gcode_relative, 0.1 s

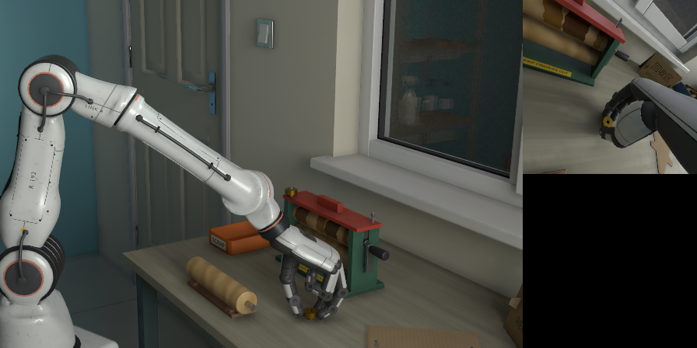R 431 -406 783, 0 1 -100, 68 -74 -1, 22, tips 21 44 177, 34 85 178, 8 88 178, -14 61 80, -31 59 72. Base. Camera -837 -1188 1485, 78 56 -27, 58 -81 1

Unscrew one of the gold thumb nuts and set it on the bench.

G91 G1 X0.0 Y0.0 Z0.0 A0.0 B0.0 C0.0 S25.5
M100 (thumb) 0.0 -1.1 0.0
M100 (index) 0.3 1.1 0.0
M100 (middle) 0.0 1.1 0.0
